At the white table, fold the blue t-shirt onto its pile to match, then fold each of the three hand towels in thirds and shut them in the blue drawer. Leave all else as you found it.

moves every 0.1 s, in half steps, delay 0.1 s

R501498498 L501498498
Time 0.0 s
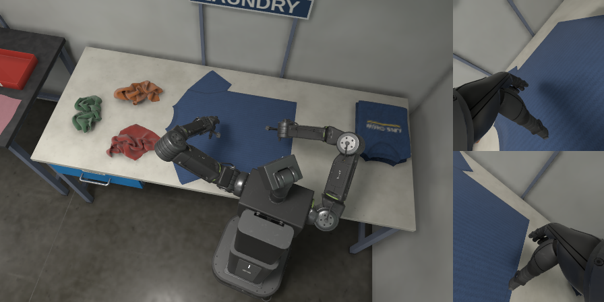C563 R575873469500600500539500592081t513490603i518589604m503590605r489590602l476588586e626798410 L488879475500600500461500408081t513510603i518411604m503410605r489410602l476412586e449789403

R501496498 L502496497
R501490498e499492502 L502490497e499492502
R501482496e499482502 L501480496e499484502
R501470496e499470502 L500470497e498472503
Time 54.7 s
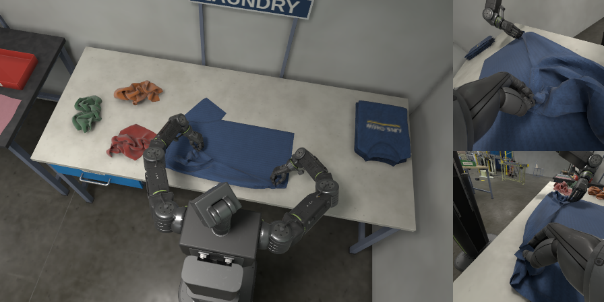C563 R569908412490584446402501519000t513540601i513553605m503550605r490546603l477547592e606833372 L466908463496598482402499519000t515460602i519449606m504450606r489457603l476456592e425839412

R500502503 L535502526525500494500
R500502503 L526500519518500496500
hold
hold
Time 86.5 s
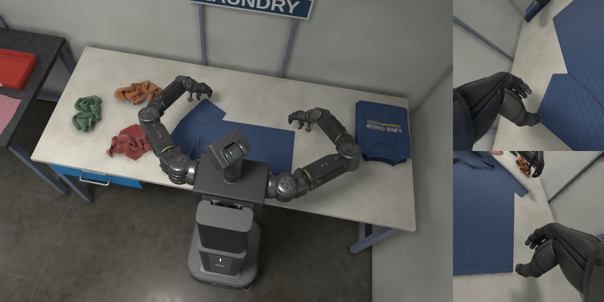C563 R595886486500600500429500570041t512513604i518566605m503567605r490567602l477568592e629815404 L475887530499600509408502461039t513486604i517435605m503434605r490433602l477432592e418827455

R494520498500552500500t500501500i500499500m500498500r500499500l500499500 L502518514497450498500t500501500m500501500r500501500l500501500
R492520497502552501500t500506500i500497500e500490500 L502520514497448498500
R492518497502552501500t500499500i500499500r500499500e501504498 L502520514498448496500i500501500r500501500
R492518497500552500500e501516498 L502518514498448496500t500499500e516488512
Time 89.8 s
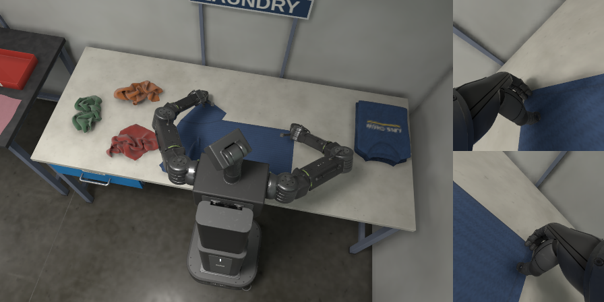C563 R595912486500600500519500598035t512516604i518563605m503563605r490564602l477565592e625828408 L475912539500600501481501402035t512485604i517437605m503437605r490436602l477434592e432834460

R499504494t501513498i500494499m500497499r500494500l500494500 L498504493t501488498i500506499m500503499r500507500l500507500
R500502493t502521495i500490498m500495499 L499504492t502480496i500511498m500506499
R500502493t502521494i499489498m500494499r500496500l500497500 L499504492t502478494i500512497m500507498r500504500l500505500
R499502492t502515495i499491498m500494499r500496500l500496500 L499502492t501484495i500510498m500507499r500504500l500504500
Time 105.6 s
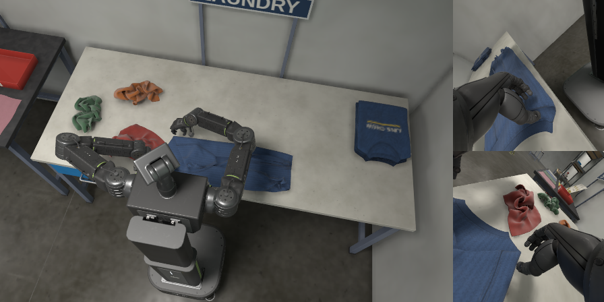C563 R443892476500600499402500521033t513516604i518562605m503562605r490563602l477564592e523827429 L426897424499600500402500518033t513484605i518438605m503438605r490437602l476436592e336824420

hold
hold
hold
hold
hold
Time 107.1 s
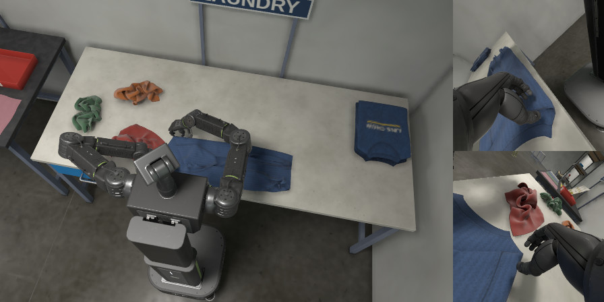C563 R441898477500600500402500519033t513516604i518562605m503562605r490563602l477564592e519831429 L428902424500600500402500519033t513484605i518438605m503438605r490437602l476436592e338826423

R486566495 L505544496
R491550496 L505536496
R495534496 L504526498
R500522497 L501520498
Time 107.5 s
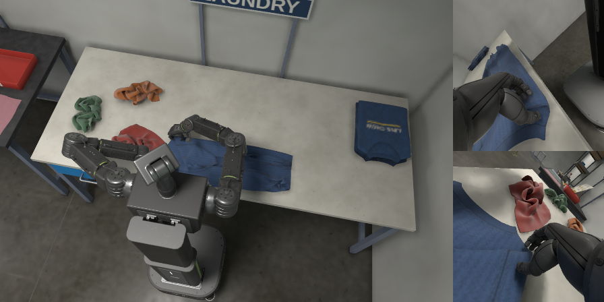C563 R439908477500600500402500519033t513516604i518562605m503562605r490563602l477564592e514837429 L428909424500600500402500519033t513484605i518438605m503438605r490437602l476436592e341830424

R501516498 L501516498
R501514498 L501514498
R501512498 L502512497
L501510498
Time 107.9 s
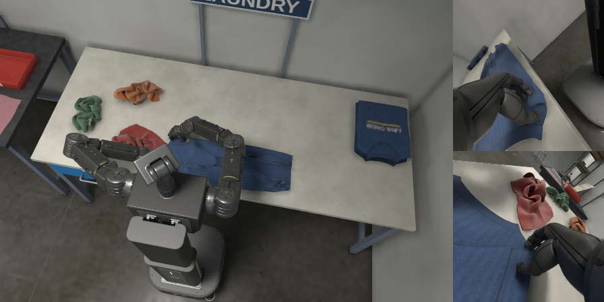C563 R438911477500600500402500519033t512516604i518562605m503562605r490563602l477564592e513840428 L428911424500600500402500519033t513484605i518438605m503438605r490438602l476436592e342831425

R502506497
hold
L498506499
R501504498 Li499499501m501498501
Rt501500501
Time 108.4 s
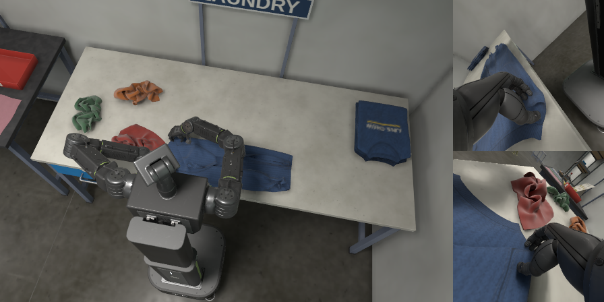C563 R438912477500600500402500519033t512516604i518562605m503562605r490563602l477564592e512840428 L429911424501600500402501519032t513484605i518439605m503439604r490438602l476436592e342831425

Rt501503500i500498500m500499500r500496500l500496500 Lt500498500i500499501m500499501r500504500l500504500
R504504498t502512498i500494499m500497499r500494500l500494500 L501506498t501489498i500503499m500502500r500506500l500506500
R507504498t502521495i500489498m500494499r500494500 L504506498t501481495i500508498m500504499
R507504498t502522494i500489498m500494499r500496500l500496500 Lt502478493i500511498m500506499r500503500l501503500
R505502496t502516495i500491498m500494499r500496500l500496500 L504506498m500505500r500502500l500502500
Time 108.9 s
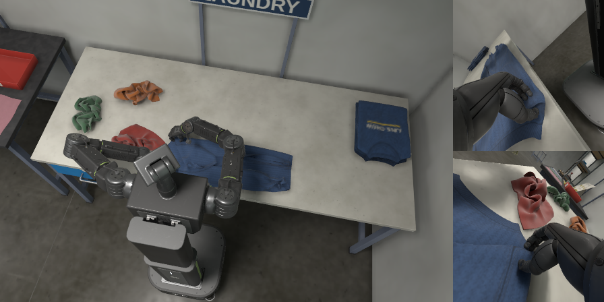C563 R439912477500600500402500519020t513525603i518556604m503559604r490557602l476559592e512840428 L429912424501600500402501519020t513474603i517441604m503441604r490443602l476441592e342832425

R505502496t501510497i500493498m500494499r500495500l500495500 Lt501491497i500507499m500504500r500503500l500503500
R506500495t501508498i499493498m500494499r500495500 L504504498i500506499m500504500r500503500l500504500
R508500496t501508497i499492498m500495499l501497500 L504504498t500496499i500506499m500504500r500503500l500504500
Rt501509497i499491498m500495499r500497500l501497500 L504504498t500495499i500506499m500504500r500503500l500503500
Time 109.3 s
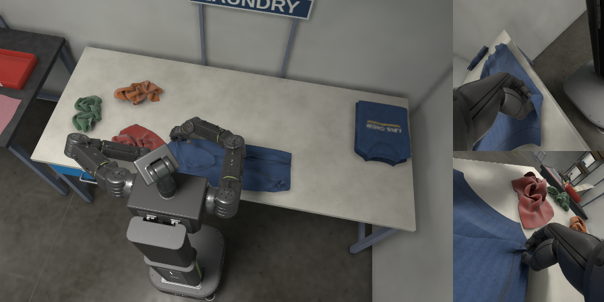C563 R439912476500600500402500519005t514536601i518551604m503554604r489552602l476554592e513841428 L430912424501600500402501519001t515461599i517449603m503446603r490446602l477444592e342832425

R507502498t501510496m500495499r500497500l500497500 L504504498t500494498i500507498m500504499r500503500l500503500
R507502498i500490497m500495499r500497500l500497500 L504504498t500493498m500504499r500503500
R508502496t501511496m501494499r500497500l500497500 L507506498t500492497i500507498m500504499l500502500
R510502497i500489496 Lr500502500l500502500
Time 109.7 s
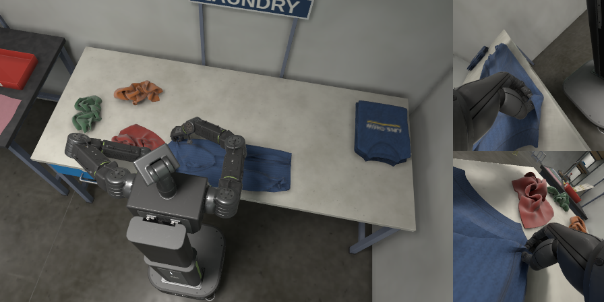C563 R440912476500600500402500519003t514536601i517550605m503552604r489549603l477550592e514841428 L430912424501600500402501519000t514461600i518450604m503448604r490450602l477448592e343832426

R510502497t501512495r500497499 L507504498i499508498m500504500
R510502497m500494498l500499500 Lt500491496
Rt501513495i500488496 L504506498m501504499r500501500l500501500
Rr500498500l500499500 L504506498t501490496i500508497m501504499r500502500l500502500
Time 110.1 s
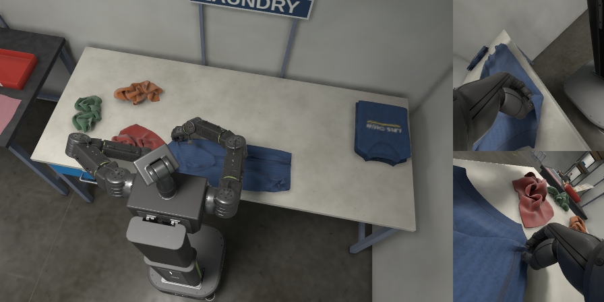C563 R441912476500600500402500519002t514536602i517550605m504551605r489547602l477548592e515841427 L431912423501600500402501519000t514462600i517451604m503450604r490452602l477450592e343833426

Li500509497
Rt500513494m500493497r500497500l500498500 Lt501489496m500504499
Ri499487496
Lm500505499
Rt501514494 Lt501488495r500501500l500501500
Li500510497
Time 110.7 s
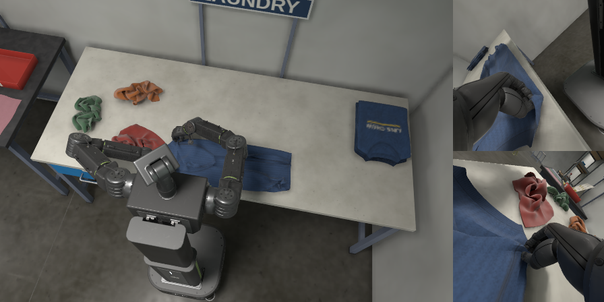C563 R441912476500600500402500519002t514536602i517550606m503550605r489545603l477546592e515840427 L431911423501600500402501519000t515462601i518451605m503451605r490454602l476453592e344833426

Ri500487495 Lm500505498
Rm501493498l500499500 Li499510496r500501500
Lt500487494i499510496l500501500
Rt500515493r500498499
Ri498486495
Rm500493497
R505494496 L503498500
R510484497r501498500 L506488499
R511474498t501516493m501493497l500499500 L510478497
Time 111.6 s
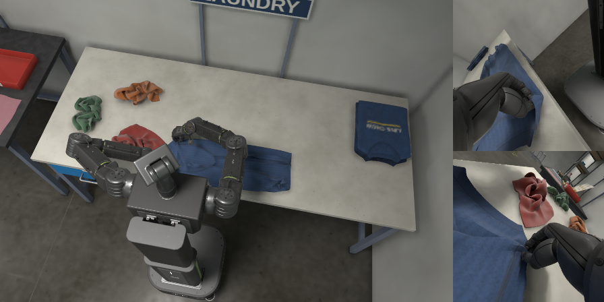C563 R441912476500600500402500519001t515536602i517549606m503549606r489544602l477545592e515840427 L431911423501600500402501519000t514462601i518451605m503451605r490455602l476454592e344833426

R514468498 L512470497
R525460494e529472502 L523460492r500501500
R537454490m500493497e540468500 L536454492i499511496m501506498
R550450490e551466495 L550450490
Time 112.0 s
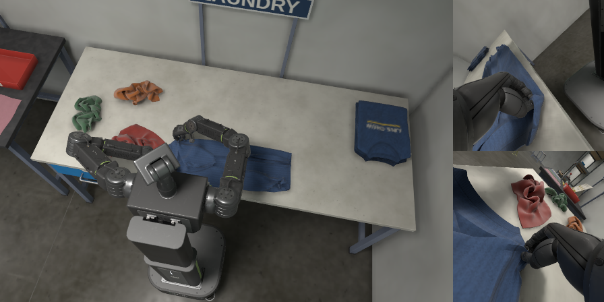C563 R444906476500600500402500519001t515536603i517549606m504549606r490543602l477544592e521836428 L434907423500600500402500519000t514462601i518451605m503451605r490455602l476454592e344832428

R556450489r500499500e557466490 L556450489
R557448490e557466487 L558448489t501487494
R557448490t501517493e556466485 L557448490
R556448489 L556448489t501486494
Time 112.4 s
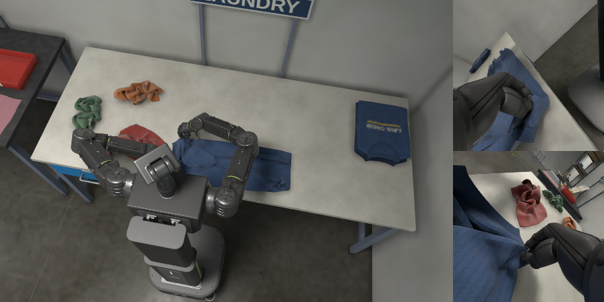C563 R451899475500600500402500519001t515535603i517549606m503549606r490543603l477544592e528831427 L441900422500600500402500519000t514462601i517451605m504452605r490456602l476454592e349832432

R557448490i499485494 L556448489l500501500
R558448489t501517492m501492497l500499500 L556448489i500512496
R558448489r500499500 L558448489m500506497r500501500
R556448489 L558448489i500513495
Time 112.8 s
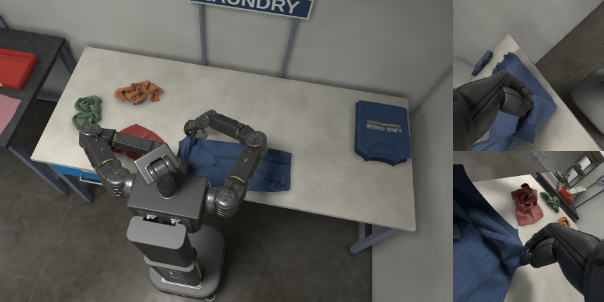C563 R460891474500600500402500519001t514536603i516550606m503549606r490542603l477543592e536826424 L450891421500600500402500519000t514461602i517450605m504452605r490456602l476455592e356831437

R556448489m500492496 L556450489t501486493e561484535
R556448489 L556448489e561478535
R557448490 L556448489
R558448489 L558448489
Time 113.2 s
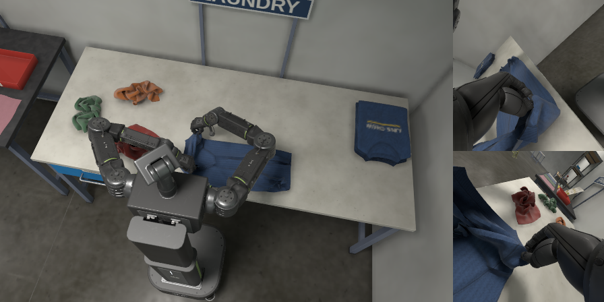C563 R469883472500600500402500519001t514536603i516550606m504549606r490542603l477543592e544822420 L459883420500600500402500519000t515462602i518451606m504452605r490457602l476455592e365829443

R561450488e539476472 L561450488
R563448489e537474470 L561450488
R564448488e540472467 L564450488
R564450488 L564450488
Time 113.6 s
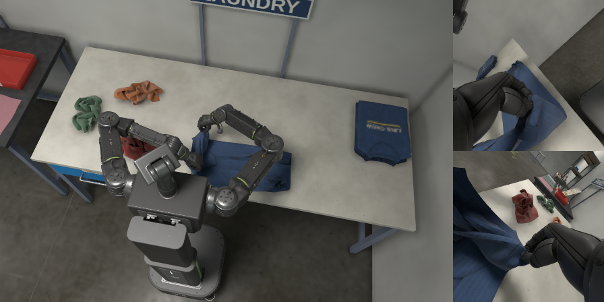C563 R479875471500600500402500519001t514536603i516550606m503549606r490541603l477543592e551818415 L468875419500600500402500519000t515462602i518451606m504452605r490457602l476455592e376825448

R564452488 L564452488
R564450488 L564450488
R564450488 L564450488
R561448488 L562450487
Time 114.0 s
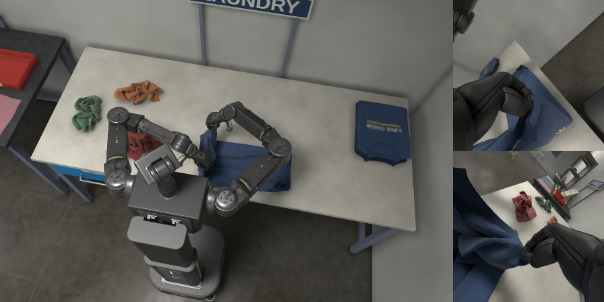C563 R489867470500600500402500519001t514536603i516550606m503549606r490541603l477543592e558815409 L479867417500600500402500519000t515462602i518451606m504452605r490457602l476455592e388822452

R563448489 L562450487
R561450488 L561450488
R563450489e522482471 L561450488e567464500
R561450488e521478468 L563450489
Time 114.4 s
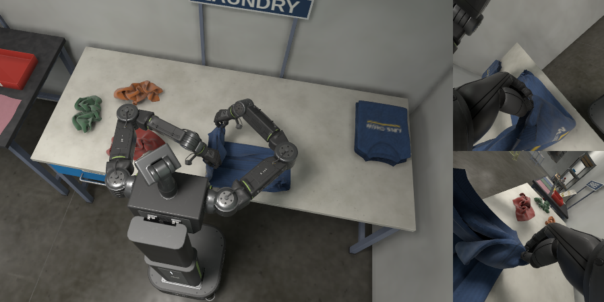C563 R499859468500600500402499519001t514536603i516550606m503549606r490541603l477543592e562813404 L489860416499600500402499519000t515462602i518451606m504452605r490457602l476455592e399818453

R561450488 L561450488
R546462489 L547462490
hold
hold
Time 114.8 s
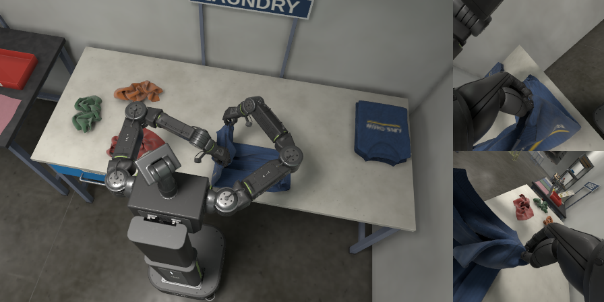C563 R510851467500600500402499519001t514536603i516550606m503549606r490541603l477543592e566809398 L500852414499600500402499519000t515462602i518451606m504452605r490457602l476455592e410812452

R498496499
hold
hold
hold
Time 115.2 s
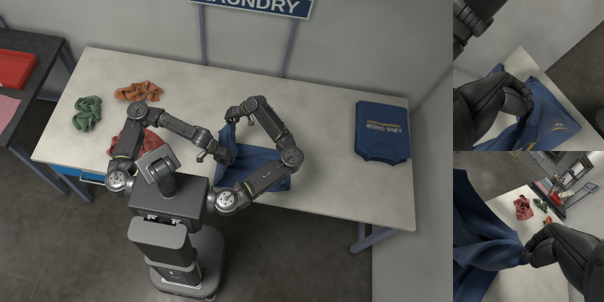C563 R511851467500600500402500519001t514536603i516550606m503549606r490541603l477543592e566809398 L500851414500600500402500519000t515462602i518451606m504452605r490457602l476455592e411812452

hold
hold
R494498498
hold
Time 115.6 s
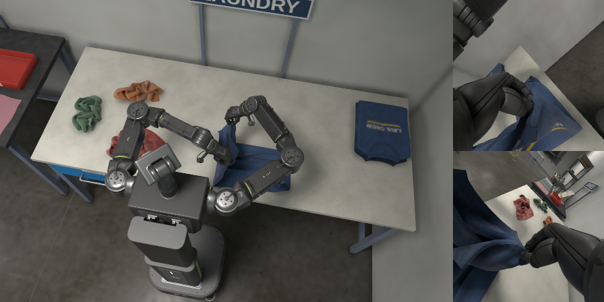C563 R511851467500600500402500519001t514536603i516550606m503549606r490541603l477543592e566809398 L501851414500600500402500519000t515462602i518451606m504452605r490457602l476455592e411812452

hold
hold
hold
hold
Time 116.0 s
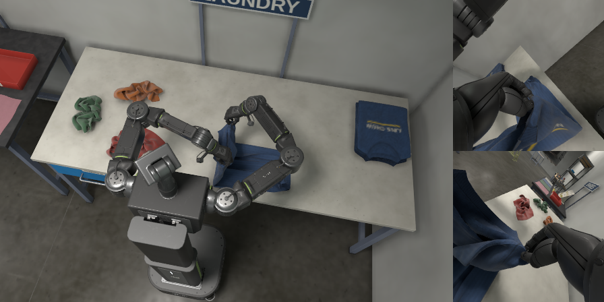C563 R510851467500600500402500519001t514536603i516550606m503549606r490541603l477543592e566809398 L500851414500600500402500519000t515462602i518451606m504452605r490457602l476455592e411812452

hold
hold
hold
hold
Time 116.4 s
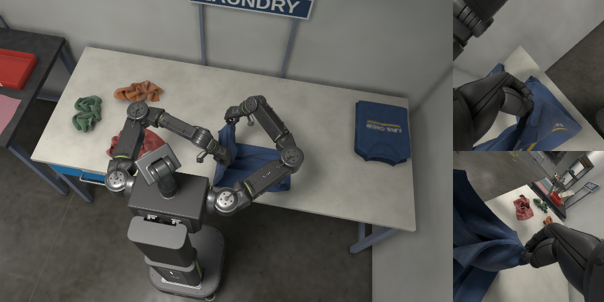C563 R510851467500600500402500519001t514536603i516550606m503549606r490541603l477543592e566809398 L501851414500600500402500519000t515462602i518451606m504452605r490457602l476455592e411812452

hold
hold
hold
hold
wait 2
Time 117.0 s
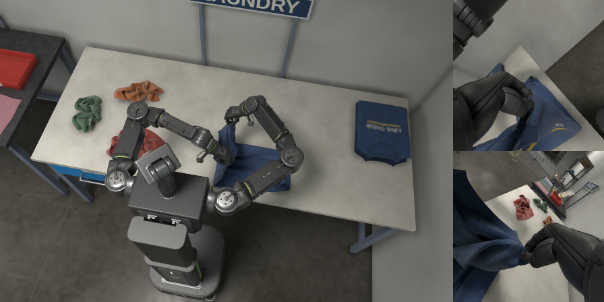C563 R510851467500600500402500519001t514536603i516550606m503549606r490541603l477543592e566809398 L501851414500600500402500519000t515462602i518451606m504452605r490457602l476455592e411812452

hold
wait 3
R516512495503500512500 L515512496503500512500
R533526492505500526500 L533524492505500526500
R550538490508500536500 L550536490508500536500
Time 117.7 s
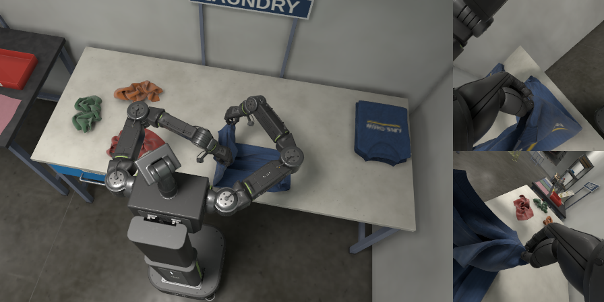C563 R511851467499600500402499519001t514536603i516550606m503549606r490541603l477543592e566810398 L501851414499600500402499519000t515462602i518451606m504452605r490457602l476455592e411811452

R557540490508500539500 L557540487510500540500
R557542490510500540500 L557540487510500540500
R552538491508500539500 L550538487508500539500
R535528494507500528500 L533528490505500526500
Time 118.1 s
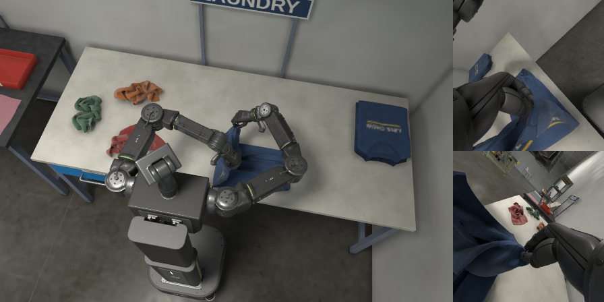C563 R519857465478598504404478518001t514536603i516550606m503549606r490541603l477543592e571818391 L509858413478597504404477518000t515462602i518450606m504452605r490457602l476455592e428809447

hold
R505506496501500506500 L504504498502500504500
hold
R497498498
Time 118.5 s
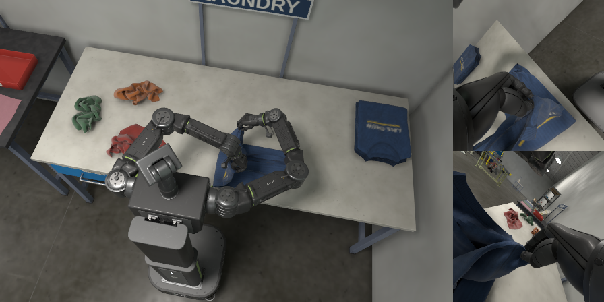C563 R523861465466594507408466518000t514536603i516550606m503549606r490542603l477543592e572822388 L513861412466594506408466518000t515461602i518450606m504452605r490457602l476455592e437809442

hold
hold
L497500498
R496498499
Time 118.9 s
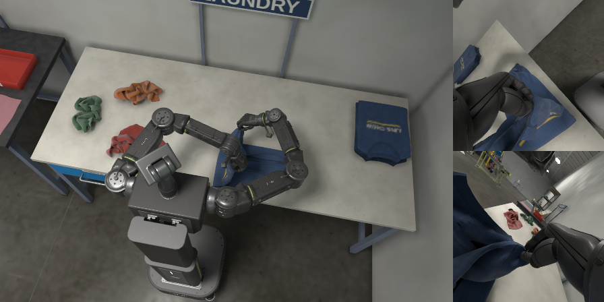C563 R523861465466594506408466518000t514536603i516550606m503549606r490542603l477543592e572822388 L513861412466594506408466518000t515461602i518450606m504452605r490457602l476455592e437809442

L494498498 B500499501
R493498500 L493498500 B500498501
R493498500 L493498500 B499497501
R493498500 L493498500 B499497501
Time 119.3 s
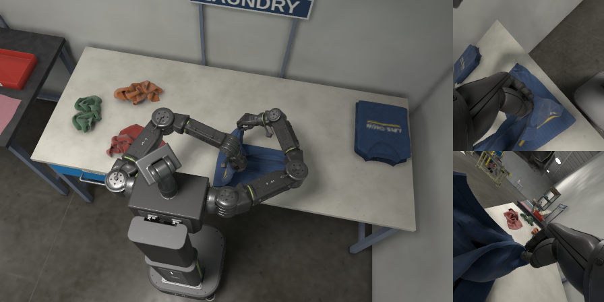C563 R523861465466594506408466518000t514536603i516550606m503549606r490542603l477543592e572822388 L513861412466594506408466518000t515461602i518450606m504452605r490457602l476455592e437809442

R491498498500502500500 L491498498 B499496501
R488498499 L487498500 B500496501
R489498502 L486500502500502500500 B500495501
R489498502 L486500502 B499495501
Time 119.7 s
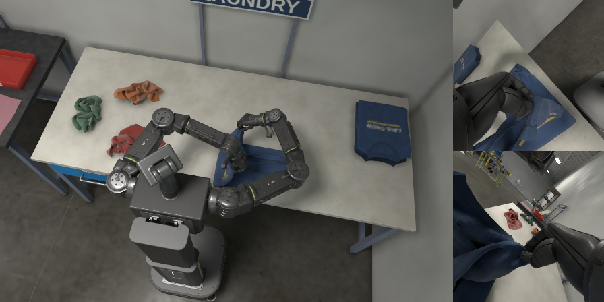C563 R523861465466594506408466518000t514536603i516550606m503549606r490542603l477543592e573822388 L513861412466594506408466517000t515461602i518450606m504452605r490457602l476455592e437809442

R487498500 L486500502 B499495502
R486498499 L486498499 B499494502
R484498501e497492508 L484498501 B499493502
R485498504e496494509 L483498502 B499493502
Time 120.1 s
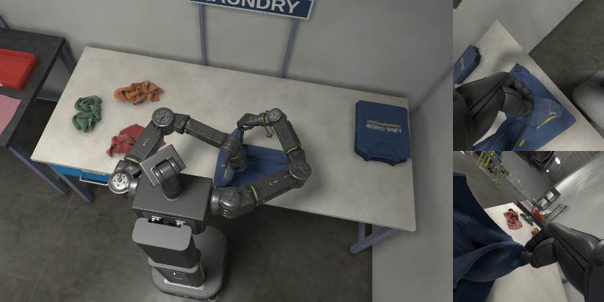C563 R523861465466594506408466518000t514536603i516550606m503549606r490542603l477543592e575822389 L513861412466594506408466518000t515461602i518450606m504452605r490457602l476455592e437809442

R486498502500502500500 L483498502 B499493502
R482498501 L479498502500502500500 B499492502
R480498503 L478498503 B499491503
R480498503 L478498503 B499491503
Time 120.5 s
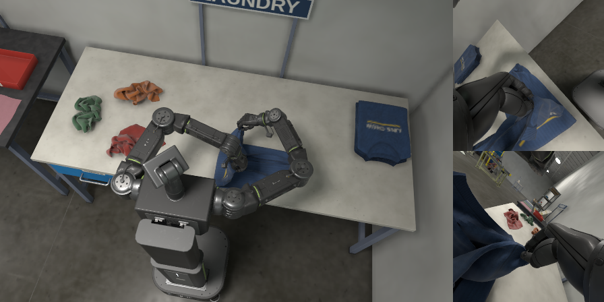C563 R523861465466594506408466518000t514536603i516550606m503549606r490542603l477543592e577821389 L513861412466594506408466517000t515461602i518450606m504452605r490457602l476455592e437809442

R480498503500502500500 L478500503 B498491503
R478498503 L476500505500502500500 B498490503
R476498502 L475498504 B498489503
R478498503 L475498504 B499489503
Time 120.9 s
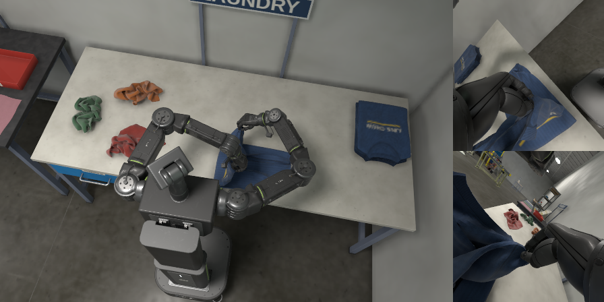C563 R523861465466594506408466518000t514536603i516550606m503549606r490542603l477543592e580821390 L513861412466594506408466517000t515461602i518450606m504452605r490457602l476455592e437809442

R478498503502502501500 L474498505 B498489503
R476498505 L471498506500502500500e477494508 B498488503
R474498505 L469498504 B498488504
R473498502500502500500 L470498503502502501500 B499488504
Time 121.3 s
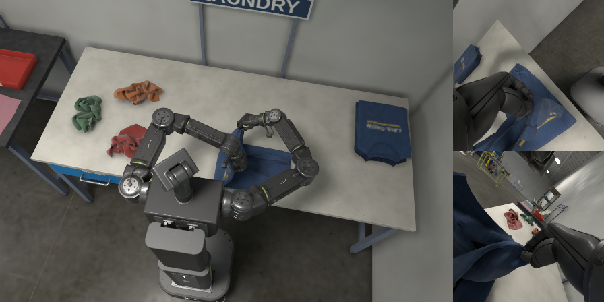C563 R523861465466594506408465517000t514536603i516550606m503549606r490542603l477543592e583822391 L513861412467594506408466517000t515461602i518450606m504452605r490457602l476455592e437809442

R472498504 L471500506 B498487504
R471498506 L470500507500502500500 B498486504
R472498504501502498500 L468500506 B498486504
R472498504500504500500 L466498505500504500500 B498486504
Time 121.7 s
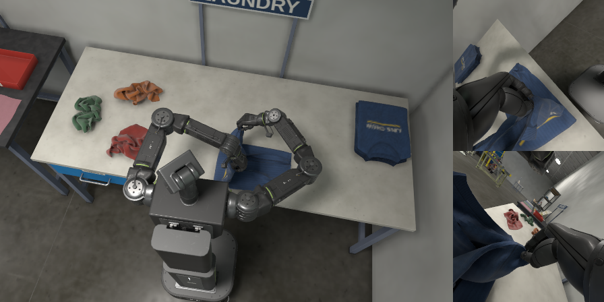C563 R523861465466594506408465517000t514536603i516550606m503549606r490542603l477543592e587822393 L513861412466594506408466517000t515461602i518450606m504452605r490457602l476455592e437808441

R469498504e491494516 L465498506 B498486504
R468498506 L465498506 B498485504
R468498506500502500500 L465498506499502502500 B498485505
R470498507 L465500506 B497485505
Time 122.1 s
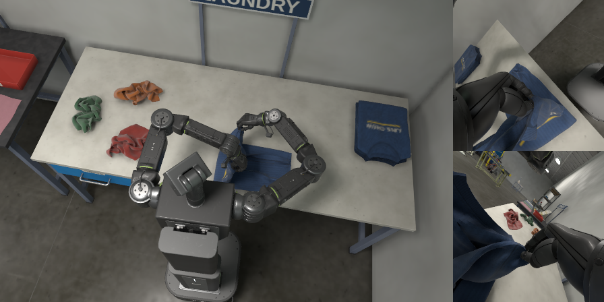C563 R523861465466594506408466517000t514536603i516550606m503549606r490542603l477543592e591822394 L513861412467594507408466517000t515461602i518450606m504452605r490457602l476455592e437808440

R468498506501502498500 L465498506 B497485505
R466498505501504498500 L462498507500502500500 B497484504
R466498505 L462498507 B498483505
R468498506 L461500508500504500500 B498483505
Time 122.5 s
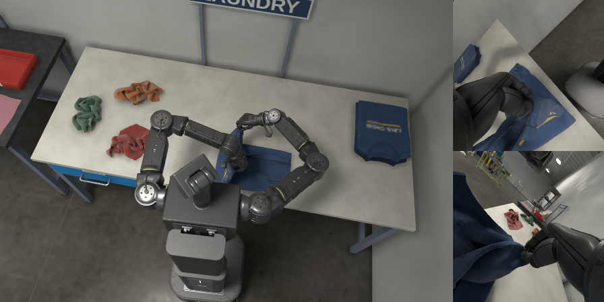C563 R522861465466594506408466517000t514536603i516550606m503549606r490542603l477543592e594821397 L513861412466594506408466517000t515461602i518450606m504452605r490457602l476455592e436808439

R467498508502502501500 L461500508 B498483505
R465498506 L460500507 B497483505
R464498505500504500500 L460498507502502501500 B497483505
R464498505 L461498506 B497483505
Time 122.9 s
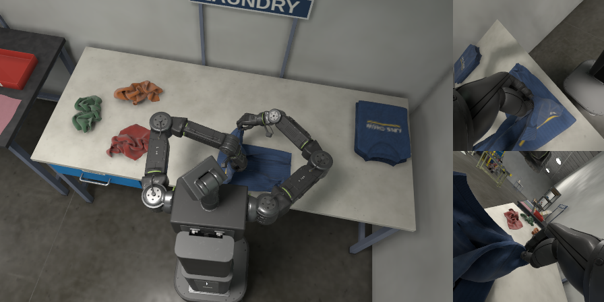C563 R523861465466594506408466517000t514536603i516550606m503549606r490542603l477543592e599821399 L513861413466594506408466517000t515461602i518450606m504452605r490457602l476455592e435809436

R464498505 L460498507500502500500 B498483505
R464498508500502500500e482494521 L458498509500502500500e457498498 B498482505
R464498508502502501500 L458500509500504500500e456494495 B497482505
R464498508502504501500 L460500507e459496494 B497482506
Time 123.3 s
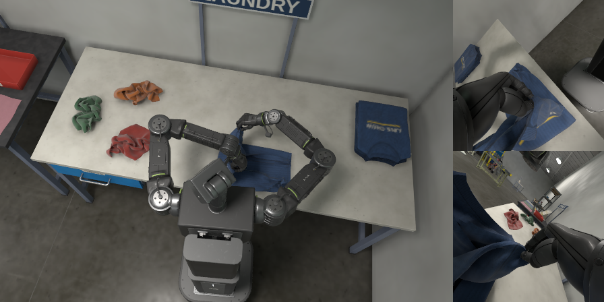C563 R522861465467594506408466517000t514536603i516550606m503549606r490542603l477543592e602821402 L513861412466594506408466517000t515461602i518450606m504452605r490457602l476455592e434809434

R464498505 L460498507 B497482506
R462498504500504500500 L458498509500502500500 B498482505
R462498507 L458500509499502502500 B497482505
R464498508 L458500509499502502500 B497482505
